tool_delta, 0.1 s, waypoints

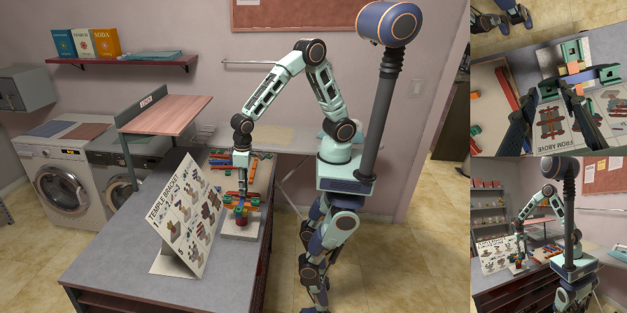R 11 677 919, 0 100 0, -19 0 -98, 42. Base. Camera 844, -2 50 87, 100 3 0

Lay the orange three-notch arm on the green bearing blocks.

R500495477 B500500501
